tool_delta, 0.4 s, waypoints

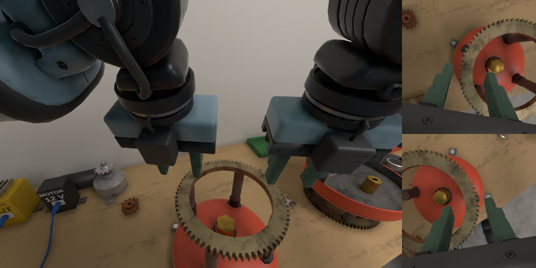R 132 174 175, 2 97 24, 99 1 -10, 42. L -33 172 193, 5 95 30, 99 -1 -13, 42. Base. Camera 436, 0 50 86, 100 0 0

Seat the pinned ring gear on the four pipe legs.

R501500458 L502501459500500500500 B500500500
